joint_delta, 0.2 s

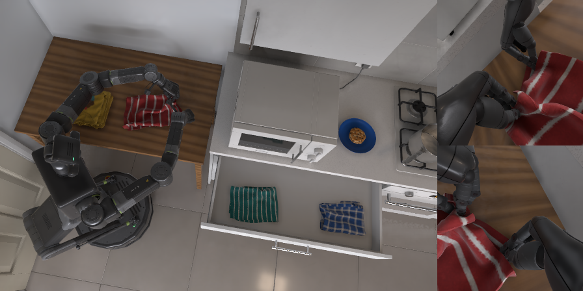R joints 96 1 -96 50 85 -56 51, 651 85 795, -26 26 -93, 96 13 -23, 0, tips 16 48 123, 25 49 125, 6 43 123, -10 43 55, -22 42 50. L joints 87 37 -71 65 94 -62 -30, 662 204 828, 0 0 -100, -62 78 0, 1, tips 16 -37 125, 21 -54 127, 4 -51 126, -13 -47 122, -27 -49 110. Torso joints 181. Base. Camera 349 -611 2441, 22 26 -94, 84 -55 5

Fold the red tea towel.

R501505499510498500506500t504532481i493482491m498487491r500500501l501500501 L499500499504499501503499t500484495i500509496m501505497l499499500 B500500500
